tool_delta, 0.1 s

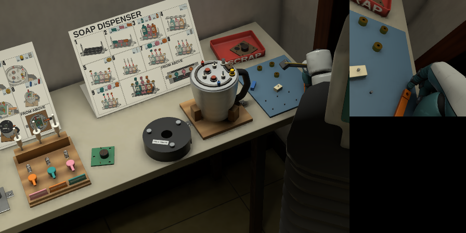R 344 1326 1463, 0 100 1, 10 -1 100, 41, tips 15 8 125, 15 86 125, 6 43 70, -10 41 60, -22 40 54. Base. Camera 2150, -5 70 71, 100 7 0

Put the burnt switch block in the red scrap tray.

R500500500500500500501t500500500i500500500m500501504r500500503l501499502 B500500500
